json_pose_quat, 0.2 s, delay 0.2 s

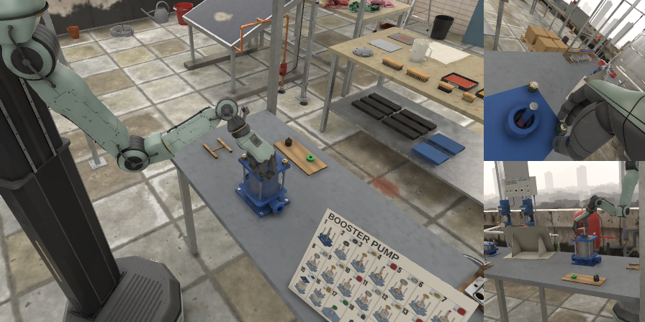R 614 267 212, 0 0 -100, 97 -23 0, 30, tips 18 32 148, 31 81 150, 9 81 150, -13 50 76. Base. Camera 850 -624 1049, -25 72 -65, 95 33 0
{"arm": {"position": [0.614, 0.267, 0.212], "rotation": [0.001, -0.785, -0.620, -0.002], "gripper": 0.030, "thumb": [0.018, 0.032, 0.148], "index": [0.031, 0.081, 0.150], "middle": [0.009, 0.081, 0.150], "ring": [-0.013, 0.050, 0.076]}, "base": [0.000, 0.000, 0.000]}

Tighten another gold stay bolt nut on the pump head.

{"arm": {"position": [0.614, 0.267, 0.220], "rotation": [0.001, -0.788, -0.616, -0.002], "thumb": [0.019, 0.032, 0.148], "index": [0.030, 0.081, 0.150], "middle": [0.009, 0.080, 0.150], "ring": [-0.013, 0.048, 0.079]}}
